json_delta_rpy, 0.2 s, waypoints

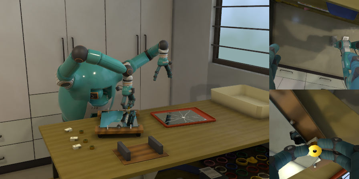R 429 18 63, 1 0 -100, -41 91 0, 15, tips 0 -17 129, 12 14 130, -12 17 131. L 269 450 171, -1 0 -100, 0 -100 0, 126, tips 0 75 145, 12 -74 147, -12 -74 147. Base. Camera 1829 -1001 640, -77 59 -26, 61 79 0

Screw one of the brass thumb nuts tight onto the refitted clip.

{"right": {"position": {"x": 1.9, "y": 1.6, "z": 2.0}, "rotation": {"roll": 0.1, "pitch": -0.1, "yaw": -2.9}, "grip": 0.13, "thumb": {"thumb_x": 0.0, "thumb_y": -1.6, "thumb_z": 0.0}, "index": {"index_x": 0.0, "index_y": 1.5, "index_z": 0.0}, "middle": {"middle_x": 0.0, "middle_y": 1.5, "middle_z": 0.0}}, "left": {"position": {"x": 0.1, "y": 0.0, "z": -0.1}}}
